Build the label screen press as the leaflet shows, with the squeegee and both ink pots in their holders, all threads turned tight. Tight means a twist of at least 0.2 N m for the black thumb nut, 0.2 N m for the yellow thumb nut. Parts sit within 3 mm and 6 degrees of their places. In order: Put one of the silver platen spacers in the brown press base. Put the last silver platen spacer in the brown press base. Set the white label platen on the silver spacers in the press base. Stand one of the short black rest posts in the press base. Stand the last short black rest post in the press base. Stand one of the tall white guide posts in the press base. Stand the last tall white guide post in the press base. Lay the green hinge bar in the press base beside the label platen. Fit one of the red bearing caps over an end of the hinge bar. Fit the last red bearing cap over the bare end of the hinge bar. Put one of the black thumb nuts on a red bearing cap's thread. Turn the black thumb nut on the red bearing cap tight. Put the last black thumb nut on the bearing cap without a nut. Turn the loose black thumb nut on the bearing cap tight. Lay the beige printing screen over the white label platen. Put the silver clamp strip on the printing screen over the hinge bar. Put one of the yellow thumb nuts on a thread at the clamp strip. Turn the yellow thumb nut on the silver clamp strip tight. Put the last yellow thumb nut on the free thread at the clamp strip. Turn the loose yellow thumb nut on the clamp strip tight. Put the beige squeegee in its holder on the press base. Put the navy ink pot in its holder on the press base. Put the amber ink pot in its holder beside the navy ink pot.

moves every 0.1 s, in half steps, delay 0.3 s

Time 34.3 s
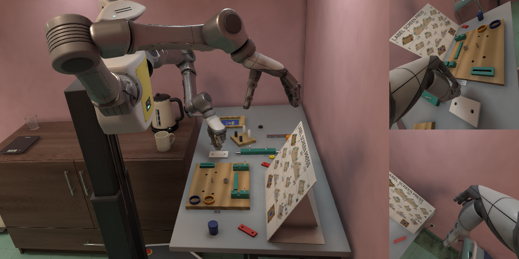C527 R536593456500600500600500496104t509490633i525612635m507613635r489613631e426537429 L502711604501600500449500586006t516464634i516432635m507452568r489453560e473624704

L474494382500550500500t500487496e615488377
L477498389499548502500t500487496e603480372
L482514411499536502500t500487496
L486528440500524500500t500487496
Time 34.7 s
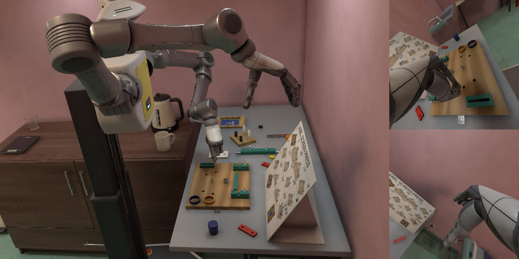C527 R536593456500600500600500496104t509490633i525612635m507613635r489613631e426537429 L497710578501600500485500599006t516464634i516432635m507452568r489453560e498626684

L491526472500512500500t500487496
L497518495t500487496
Lt500487496
Lt500487496
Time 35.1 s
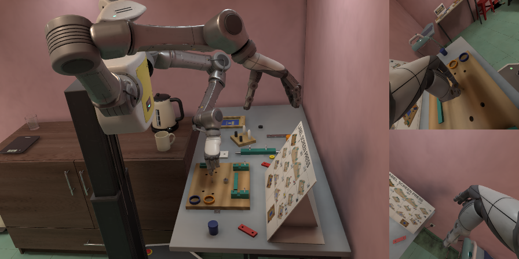C527 R537593456500600500600500496104t509490633i525612635m507613635r489613631e426537429 L493713558500600501513499599006t516464634i516432635m507452568r489453560e514626660

Lt499487496
Lt499487496
L499500502499500502500t499487496
L499502504496500502500t499487496
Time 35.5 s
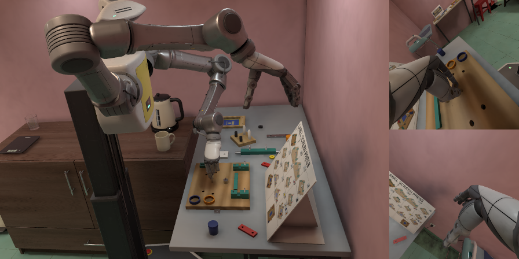C527 R536593457500600500600500496104t509490633i525612635m507613635r489613631e426537429 L493716557500600500515499599006t516464634i516432635m507452568r489453560e514627658

L502506507493500502500t499487496
L501508506493500502500t499487496
L497508503t499487496
L499508502t499487496
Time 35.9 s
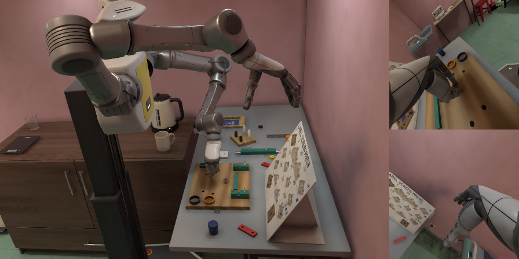C527 R536593456500600500600500496104t509490633i525612635m507613635r489613631e426537429 L493716557499600499515501599006t516464634i516432635m507452568r489453560e514627659

L500510500t499487496
L497510500t499487496
L496508502t499487496
L497508503t499487496
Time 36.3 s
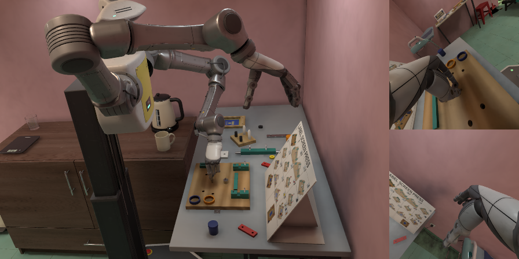C527 R536593456500600500600500496104t509490633i525612635m507613635r489613631e426537429 L493718557498600496515504599006t516464634i517432635m507452568r489453560e512629661

L499510502t499487496
L499510502t499487496
L499510502t499487496
L497508503t499487496
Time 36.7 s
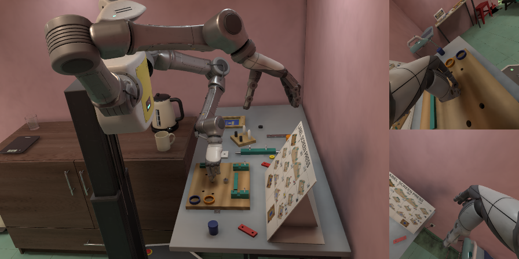C527 R536593456500600500600500496104t509490633i525612635m507613635r489613631e426537429 L493720557498600496515504599006t516464634i517432635m507452568r489453560e511631660

L497506503t499487496
L499504502t499487496
Lt499487496
Lt499487496
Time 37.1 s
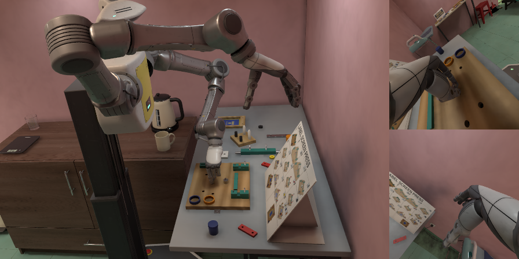C527 R536593456500600500600500496104t509490633i525612635m507613635r489613631e426537429 L493723557498600496515504599006t516464634i517432635m507452568r489453560e511633660

Lt499487496i502514496
Lt499490497i502510497
Lt500497499i501503499
L497500503t500501500i500499500
L497498503
Lt500501500
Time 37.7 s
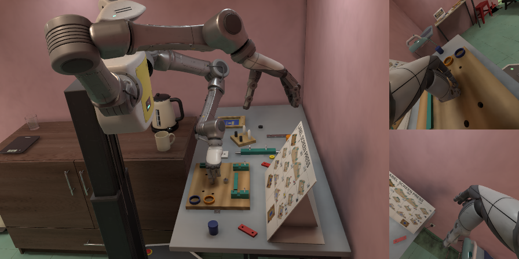C527 R536593456500600500600500496104t509490633i525612635m507613635r489613631e426537429 L493723557498600497515504599006t516464634i517432635m507452568r489453560e511633660

L499496502t500501500i500499500
L499494502t500503500i500497500
L499490502t499508500i500493500m500501503r500501503
L497480503t498511500i500490500m500501506r500503506
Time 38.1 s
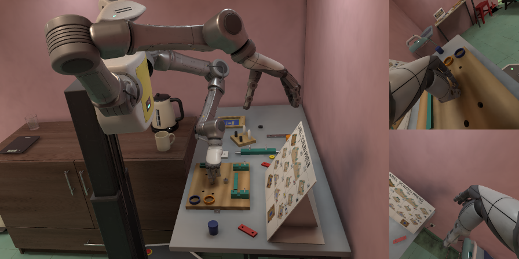C527 R536593456500600500600500496104t509490633i525612635m507613635r489613631e426537429 L493723557498600497515504599008t516466634i517430635m507452568r489453560e511633660

L498456509500496500500t498512500i500489500m500500506r500503507
L501438521500486500500t498512500i500489500m500500507r500502507
L505450555500462500500t498511500i500489500m499500506
L508474589501440498500t498511500i500489500m499501505r500500503
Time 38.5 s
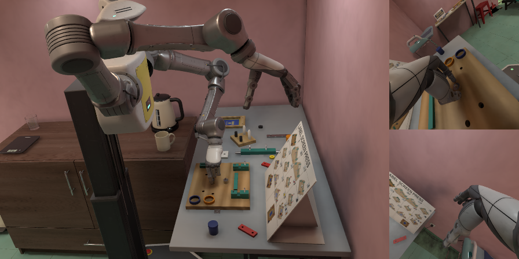C527 R536593456500600500600500496104t509490633i525612635m507613635r489613631e426537429 L493721557498600496515504599019t515473634i517423635m507453571r489455563e511632661

L512498607501428498500t498511500i500489500e376550616
L512514612503422500500t498511500i500489500
L512522610503422500500t498511500i500489500
L513524608501422498500t498511500i500490500
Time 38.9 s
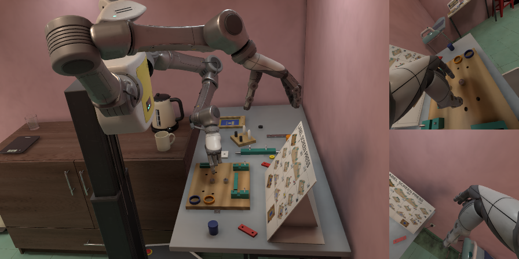C527 R537593456500600500600500496104t509490633i525612635m507613635r489613631e426537429 L495711568499600497488503599040t512488634i516409635m506453579r489457570e500633678

L515524609503422500500t498510499i500490499e383522553
L513522611503422500500t499508499e402512539
L513522605503424500500e416510528
L512520600503430500500e431508519
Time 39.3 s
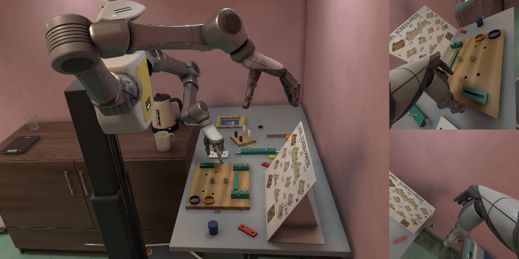C527 R536593456500600500600500496104t509490633i525612635m507613635r489613631e426537429 L498714592500600498436502577062t510502634i516394635m506453580r489456571e472641697

L508516576503446500500e454506512
L504510547501466498500
L502506522501484498500
L498502509
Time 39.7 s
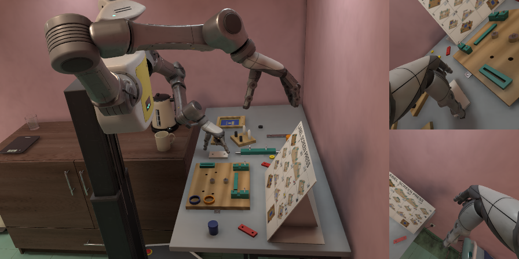C527 R536593456500600500600500496104t509490633i525612635m507613635r489613631e426537429 L502719614499600499405500531073t509510633i516388634m506453580r489456571e453643704

hold
hold
hold
L501508496t500499500i500501500
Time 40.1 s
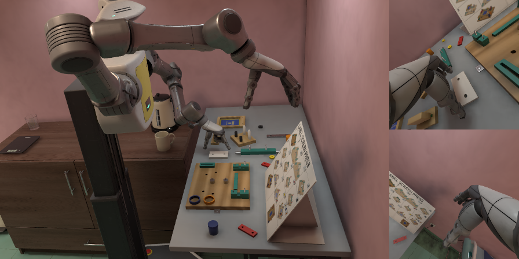C527 R536593456500600500600500496104t509490633i525612635m507613635r489613631e426537429 L503720621500600499401500516073t509510633i516388634m506453580r489456571e449643705

L505516491
L506526492i500499500
L506532492
L502528494
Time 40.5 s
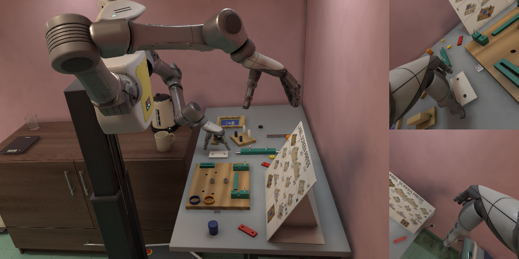C527 R536593456500600500600500496104t509490633i525612635m507613635r489613631e426537429 L503722620500600500401500516071t509509633i516391635m506453580r489456571e449644704

L498518499
L496508502
hold
hold
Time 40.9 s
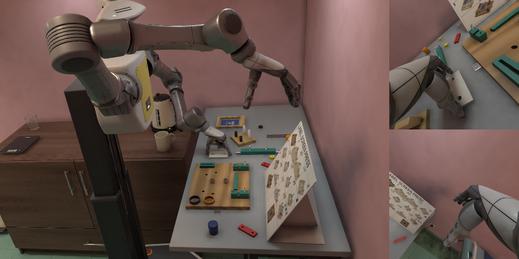C527 R536593456500600500600500496104t509490633i525612635m507613635r489613631e426537429 L504728619500600500401500516071t509509633i516390635m506453580r489456571e450648701

hold
Lt501494501i500503501
Lt501493501i500504501
Li500504500
Lt499500500i500501500
Lt500492502i500507502m500500499r500500499
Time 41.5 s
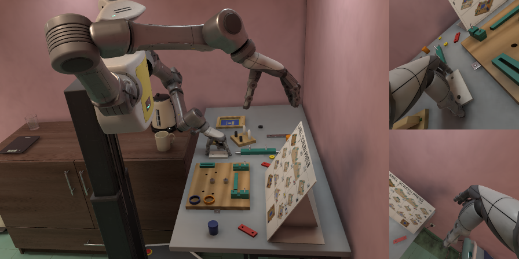C527 R536593456500600500600500496104t509490633i525612635m507613635r489613631e426537429 L504728619500600500401500516069t509508633i516391635m506453580r489456571e449649701

Lt500482502i500516503m501500497r500500497
Lt501475501i501524503m501500496
Lt500476501r500500497
L500494500t500476501m500500497r500500497
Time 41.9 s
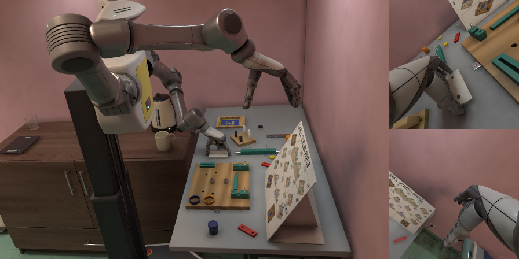C527 R536593456500600500600500496104t509490633i525612635m507613635r489613631e426537429 L504728619500600500401500516064t510504634i516393636m506453580r489456571e449649701

L500482500t500476501m500500497r500500497
L498462493t500476501m500500497r500500497e513488503
L497440482t500476501m500500497r500499497e524486502
L495436455t500476501m500500497r500499497e535508482
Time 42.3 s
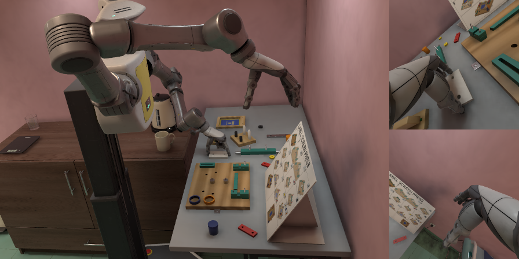C527 R536593456500600500600500496104t509490633i525612635m507613635r489613631e426537429 L504728619500600500401500516062t510502634i517395636m507453575r489456567e449649701

L494454418502498501500t501476501m500500497r500499497e544552448
L494470390t501476501m500499497r500499498e552582416
L491482380t501476501e553588399
L489488376t501476501r500498499e552582388
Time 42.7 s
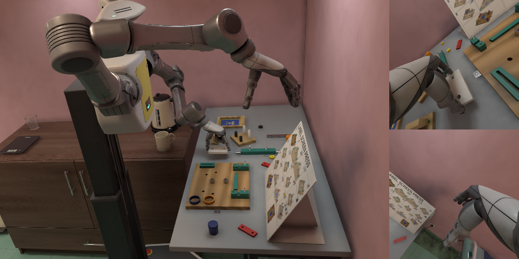C527 R536593457500600500600500496104t509490633i525612635m507613635r489613631e426537429 L504717614500600499401500516062t510502634i517395636m507453571r489456563e453648701

L491490377t501476501m500499499e548574380
L492488378t501476501e542562375
L490488379t501476501e536552372
L491498393t501476501e527538386
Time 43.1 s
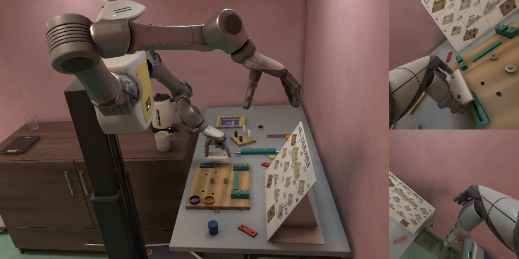C527 R537593456500600500600500496104t509490633i525612635m507613635r489613631e426537429 L502713589500600500401500515062t510502634i517395636m507452568r489454561e464666680

L492516417t501476501e514526416
L494524449t501476501e503514451
L497522482t501476501e498506483
L497514500t501476501i499522503
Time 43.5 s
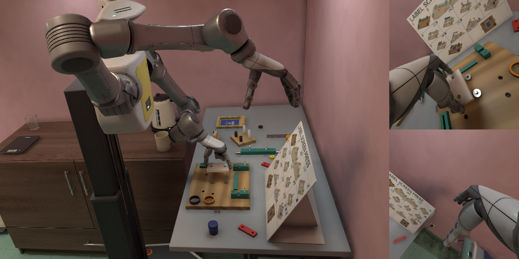C527 R536593456500600500600500496104t509490633i525612635m507613635r489613631e426537429 L501712562500600501401500515062t510502634i517395636m507451568r489453560e472677653

Lt501476501
L497498503498500499500t501477501
L499498502t501476501
Lt501475501
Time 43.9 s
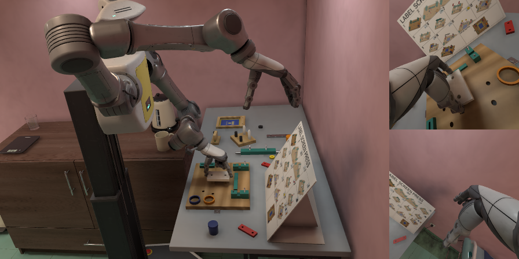C527 R536593456500600500600500496104t509490633i525612635m507613635r489613631e426536429 L500716556500600501401500515062t510502634i517394636m507451568r489453560e471680647

L499500502498500499500t501475501
L497502503497500495500t501475501
L496506505495500493500t501475501
L496508505t501475501i501521502
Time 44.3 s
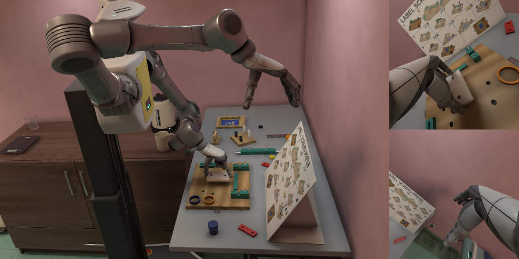C527 R536593456500600500600500496104t509490633i525612635m507613635r489613631e426537429 L500716556500600500401500515063t510503634i516395636m507451568r489453560e471680647

L497508503t501475501
L500508503t501475501
L499508502t501475501i500519502
L496508502t501474501
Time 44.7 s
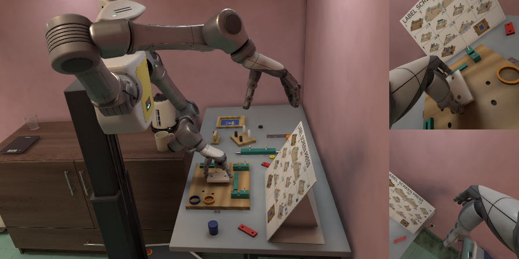C527 R536593456500600500600500496104t509490633i525612635m507613635r489613631e426537429 L500718556503600498401503515063t510503634i516396636m507451568r489453560e470680648

Lt501474501
Lt501473501
Lt501474501
Lt501474501
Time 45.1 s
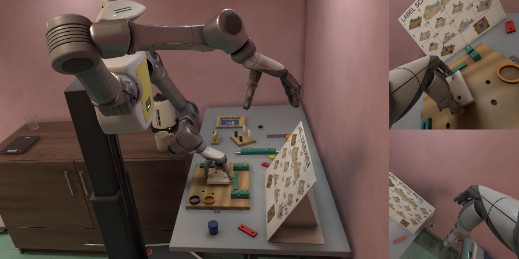C527 R537593456500600500600500496104t509490633i525612635m507613635r489613631e426537429 L501720556503600498401504515064t510504634i517397637m507451568r489453560e469680649

Lt501474501
Lt501487502i500509502
Lt500499500i500499500
Lt500501500
L497498503
L499496502t500501500i500501500
L499494502
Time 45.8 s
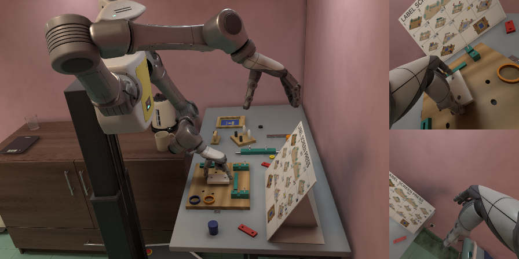C527 R536593456500600500600500496104t509490633i525612635m507613635r489613631e426537429 L500720556503600498401504515065t510504634i517395637m507451568r489453560e469680649

L499490502
L496482502
L496476502
L497472503e514496496
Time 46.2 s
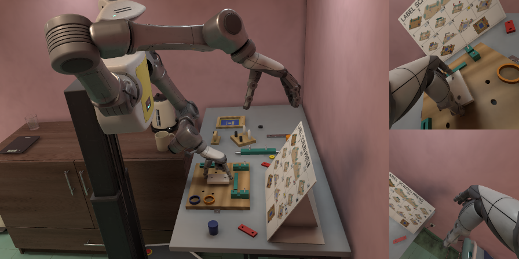C527 R536593456500600500600500496104t509490633i525612635m507613635r489613631e426537429 L500720556503600498401503515067t509506633i517395636m507451568r489453560e469680649

L497476503e514496496
Li500497499e507498495
L499496502
Lt500502500i500493498m500501505r500502504
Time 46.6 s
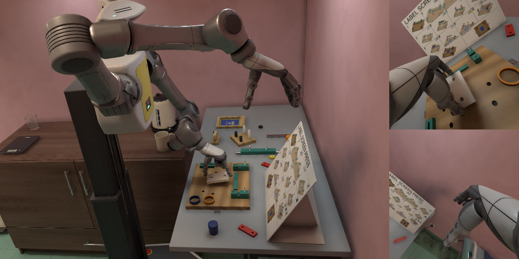C527 R536593456500600500600500496104t509490633i525612635m507613635r489613631e426537429 L500715556503600497401504515066t509506633i517397637m507451568r489453560e470680648

Lm500502508r500501505
Li500493498m500502508r500501506
L501498508500498500500t501494501i499496499m499500508r500502508
L505498522500492500500t501490501i499500499
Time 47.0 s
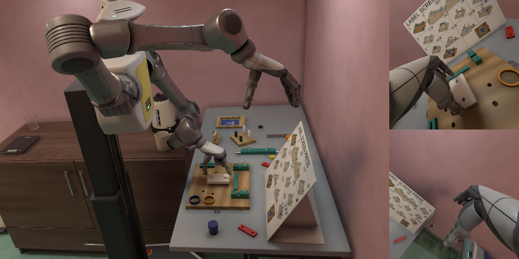C527 R536593456500600500600500496104t509490633i525612635m507613635r489613631e426537429 L500714556503600498401503515065t509507633i517398637m507452569r489454561e471680648

L515498548500484500500t502488500i500504499m500499503
L527498575500476500500t501490500i500508499e486490546
L533498596500468500500t501491500i500509499e482484557
L537498604502466501500t502491500i500509500e476484558
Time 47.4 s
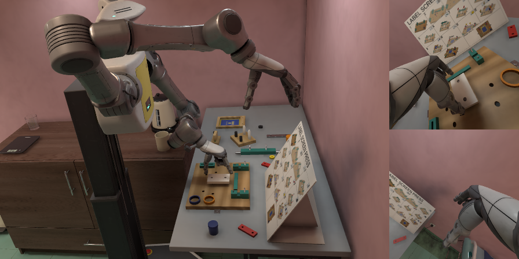C527 R536593456500600500600500496104t509490633i525612635m507613635r489613631e426537429 L501714558503600498401503512062t510502634i516395636m506453579r489456570e470680649

L539498608502464501500t502490500i500510500e476482558
L537498607502464501500t502491500i500510500e477482554
L538498610503464500500t502491500i500511500e477480554
L539498608503464500500t501492500i500511500e478478549
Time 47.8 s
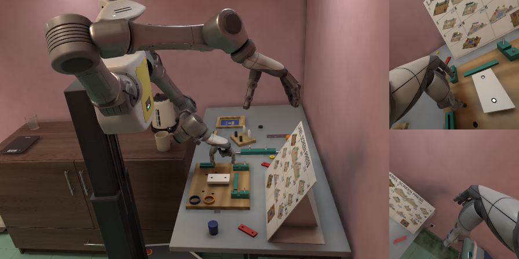C527 R536593456500600500600500496104t509490633i525612635m507613635r489613631e426537429 L508713577502600498400502491044t512490634i516407635m507453580r489457571e466677661

L539498608500462500500t501493500i500505500e481478546
L539496608500462500500t501495500i500505500e483478543
L539496608502464501500t500498499i501507499m500500499r500500499e484478539
L539498608502464501500t500501500i500502500m499500500r499500500e488476534
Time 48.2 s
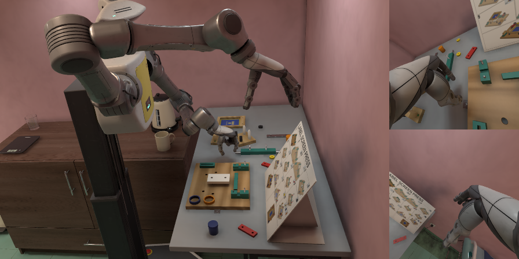C527 R536593456500600500600500496104t509490633i525612635m507613635r489613631e426537429 L517713600502600500407501464026t514479634i516420636m507453580r489457571e461672674

L538498605502466501500t500499500i499500500r500500501e491478531
L535498600502466501500t500493499i500506499m500500499r500500499e493480525
L529498582501472498500t500500501i499500500m501500500r501500500e496484517
L519498556501482498500t500501500i500499500m500500501
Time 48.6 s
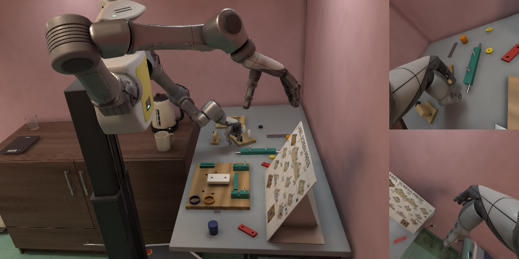C527 R536593456500600500600500496104t509490633i525612635m507613635r489613631e426537429 L526713624500600499420500439018t514475634i517427635m507453580r489457571e457667683

L509498530501490498500m500500501r500500501
hold
L499498502
L497498500502500501500
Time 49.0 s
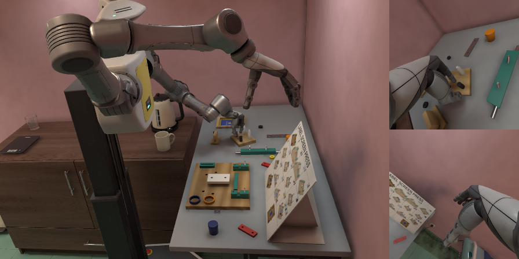C527 R536593456500600500600500496104t509490633i525612635m507613635r489613631e426537429 L533713642500600499434500425017t515473634i516427635m507453580r490457571e455663687

hold
L499500502500500500500
hold
hold
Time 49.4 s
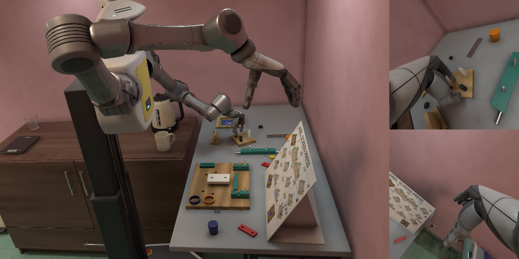C527 R536593456500600500600500496104t509490633i525612635m507613635r489613631e426537429 L534712643500600500436500423018t515474634i517426635m507453580r489457572e455663687

L503506500t500498500i499502500
L510516500i500502500r500500499
L510526500t501490498i501509498m500500498r500500498
L507532501t500499500i500501500m499500500r500500499
